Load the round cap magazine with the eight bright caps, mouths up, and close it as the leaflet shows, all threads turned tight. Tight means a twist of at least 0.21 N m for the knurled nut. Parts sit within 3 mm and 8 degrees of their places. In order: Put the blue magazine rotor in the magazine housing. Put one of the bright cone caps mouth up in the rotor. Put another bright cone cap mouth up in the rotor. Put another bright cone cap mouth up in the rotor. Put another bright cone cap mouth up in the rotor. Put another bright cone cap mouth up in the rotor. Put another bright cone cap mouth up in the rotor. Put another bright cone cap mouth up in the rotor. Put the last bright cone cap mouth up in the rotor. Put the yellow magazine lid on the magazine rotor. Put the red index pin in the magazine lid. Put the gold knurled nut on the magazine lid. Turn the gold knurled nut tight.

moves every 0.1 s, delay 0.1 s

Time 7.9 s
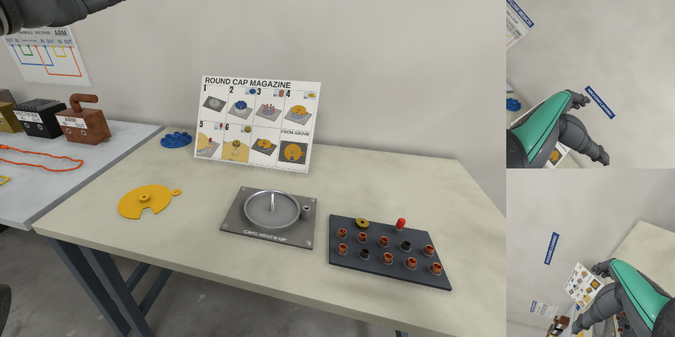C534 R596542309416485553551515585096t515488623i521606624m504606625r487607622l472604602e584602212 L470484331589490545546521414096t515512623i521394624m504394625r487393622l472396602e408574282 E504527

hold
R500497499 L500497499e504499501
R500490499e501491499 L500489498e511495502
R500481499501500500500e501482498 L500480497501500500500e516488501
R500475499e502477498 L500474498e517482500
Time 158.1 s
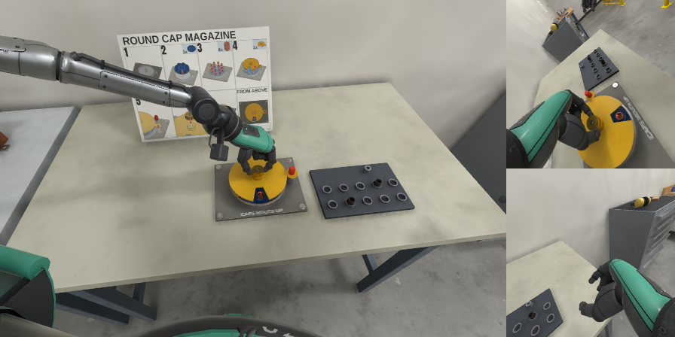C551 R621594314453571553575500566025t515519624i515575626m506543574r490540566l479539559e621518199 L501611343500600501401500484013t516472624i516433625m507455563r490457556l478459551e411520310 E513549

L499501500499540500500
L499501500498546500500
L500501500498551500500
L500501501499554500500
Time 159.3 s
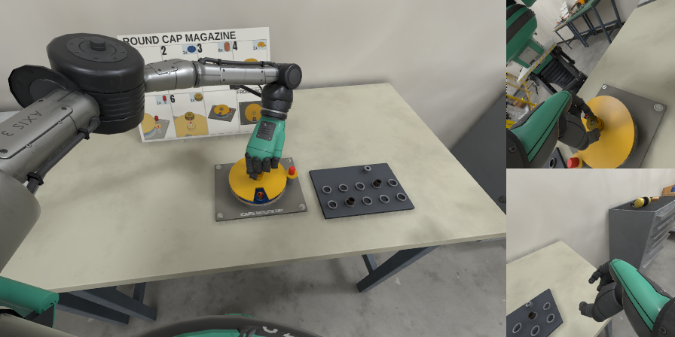C551 R621595314453571553575500566025t515519624i515575626m506543574r490540566l479539559e621518199 L501611343502600499545500589013t515472624i516433625m507455563r490457556l478459551e451538318 E513549

L500499501501531501500
L500500500501517501500
hold
hold
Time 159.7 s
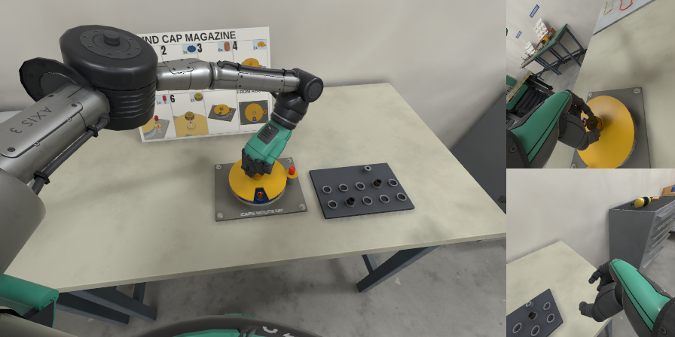C551 R621595314453571553575500566025t515519624i515575626m506543574r490540566l479539559e621518199 L501611343500600500575500566013t515472624i516434625m507455563r490457556l478459551e456537318 E513549

L500500501500499500500t500486496
L499500501500498500500t500493498i501509498
L499499501500496500500t501500500i500501500
L500500501500489500500t500501500i500499500e500499500
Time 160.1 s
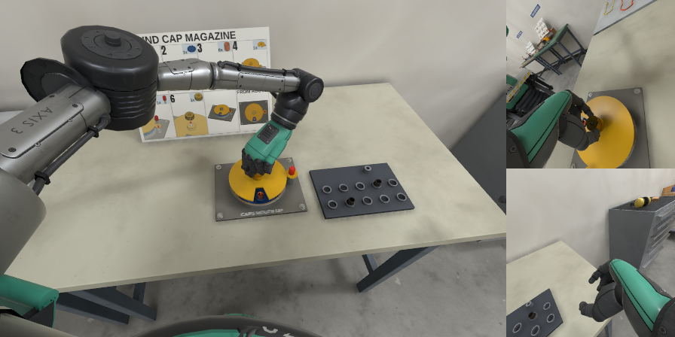C551 R621595314453571553575500566025t515519624i515575626m506543574r490540566l479539559e621518199 L501611343500600500574500567014t514473624i516433625m507455563r490457556l478459551e456537318 E513549

L500500501500479500500t501501500i500498500
L500500500501466500500t501502500i500498500
L500500499501455499500t500503500i500498500
L500500499500450499500t500505500i500496500m500501505r500501504l501502502e471505502
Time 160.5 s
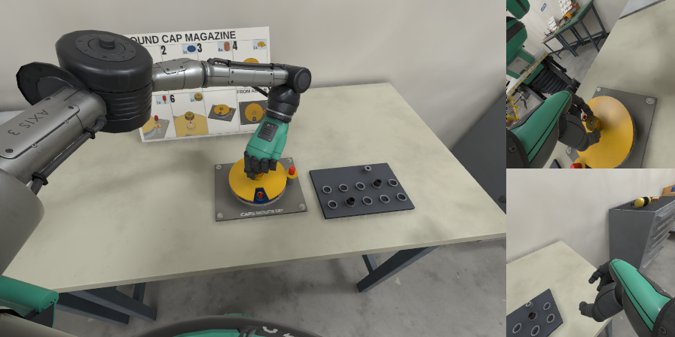C551 R621595314453571553575500566025t515519624i515575626m506543574r490540566l479539559e621518199 L501611343500600500543500590017t515475624i516430625m507455563r490457556l478459551e454538318 E513549

L499500500500449499500t500505500m500501506l500502505
L499500500500449500500m500500506r501503504l501502505e457500498
L499500499500448499500m500500506r500501505l500500503
L500500499500448499500m500500505r500501505l500500502e450497492
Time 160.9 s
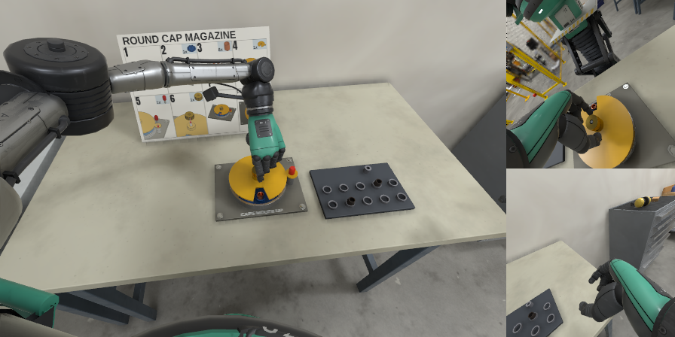C551 R621594314453571553575500566025t515519624i515575626m506543574r490540566l479539559e621518199 L501611343499600500470499595024t515480624i515426625m507456569r490460561l479461556e439539318 E513549

L499500499500449499500m500500504r500499503l500500502
L499499499501449499500r500500502e452490486
L500500499501449499500l501500502
L500500499501450499500r500500501
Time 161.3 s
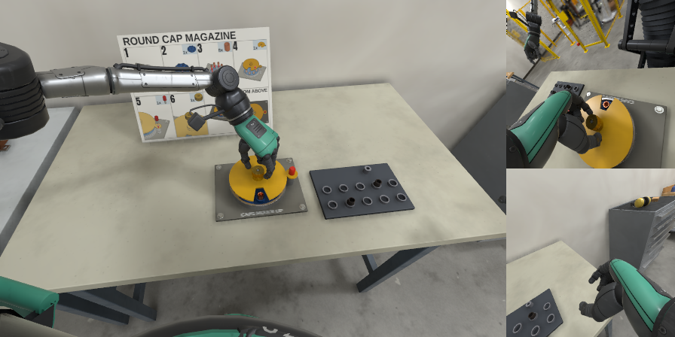C551 R621595314453571553575500566025t515519624i515575626m506543574r490540566l479539559e622518199 L500611344499600500412499548024t515480624i516426625m507456574r490460565l478461558e419537314 E513549

L500500498501453499500e476476489
L500499498501460499500
L500498499500468499500
L500499499500472500500e501480499
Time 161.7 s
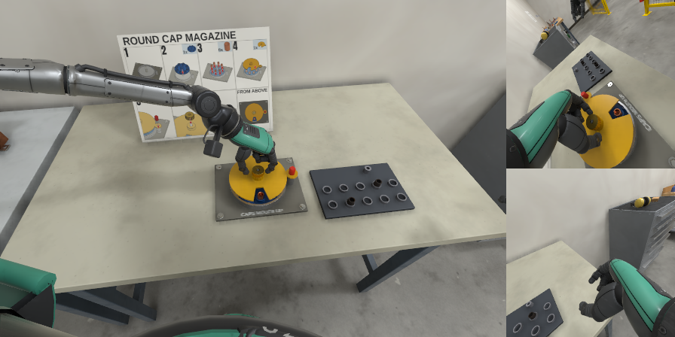C551 R621594314453571553575500566025t515519624i515575626m506543574r490540566l479539559e622518199 L500611344500600500401500486024t515480624i516426625m507456574r490460566l479461559e409528310 E513549

L500500499500474500500
L500500499500473500500
L500500499500471500500
L501499500501470500500
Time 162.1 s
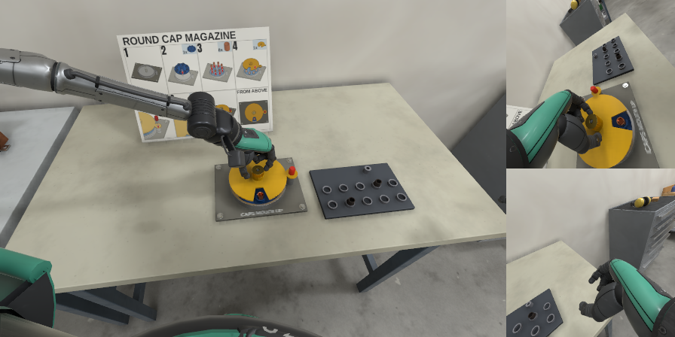C551 R621595314453571553575500566025t515519624i515575626m506543574r490540566l479539559e621518199 L500612343500600499414499449024t515480624i516426625m507456574r490460566l479461559e408522309 E513549

L501499501501466500500
L501499501501458500500
L501499500501451500500e522514512
L501499500501449501500
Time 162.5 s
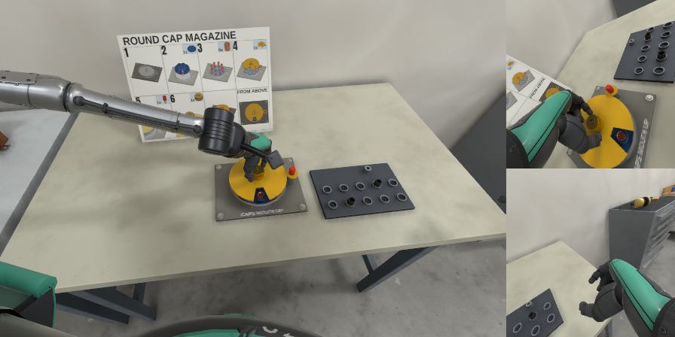C551 R621594314453571553575500566025t515519624i515575626m506543574r490540566l479539559e622518199 L500611343501600499454500411024t515480624i516426625m507456574r490460566l479461559e409530310 E513549

L501500500501448501500e539512516
L501500500500448501500
L501500500500448501500e545513512
L500501499500448501500
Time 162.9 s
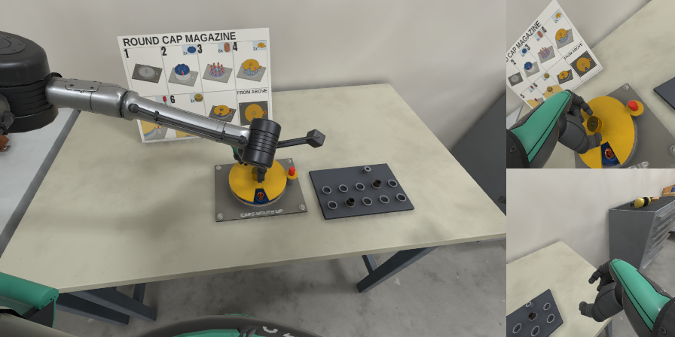C551 R621595314453571553575500566025t515519624i515575626m506543574r490540566l479539559e621519199 L500611343502600500528500404024t515480624i516426625m507456574r490460566l479461559e423536316 E513549

L500500499500453502500
L501499499499462502500e529513502
L501500499499474501500
L500500499500487500500
